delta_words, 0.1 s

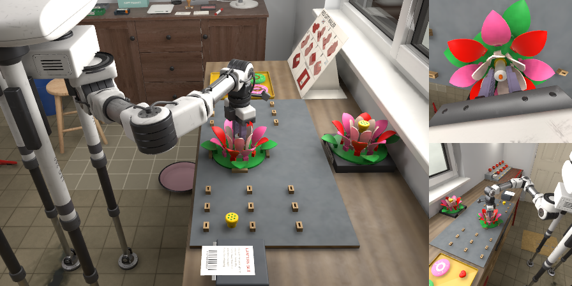R 61 650 966, 0 100 -1, 48 -1 -88, 25. Base. Camera 733, -2 57 82, 100 3 0

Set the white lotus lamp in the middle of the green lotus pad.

R down 4 close 2 B500500500
